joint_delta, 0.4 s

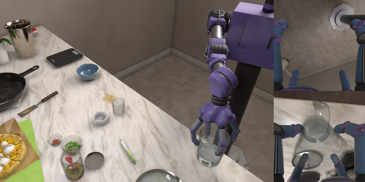R joints 80 -16 30 41 -119 25, 825 -24 1128, 20 11 -97, 83 50 23, 111, tips 0 -67 178, 65 0 179, 0 63 178, -62 0 178. L joints 24 139 127 -69 103 -99, 329 364 1314, 0 0 -100, 0 -100 0, 195, tips 0 110 179, 110 0 179, 0 -110 179, -110 0 179. Camera 1526 23 1895, -68 -39 -62, -50 87 0

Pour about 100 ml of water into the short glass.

R523536490564432630485t500525495i464500490m500465490r534500490 L501498500498501500500
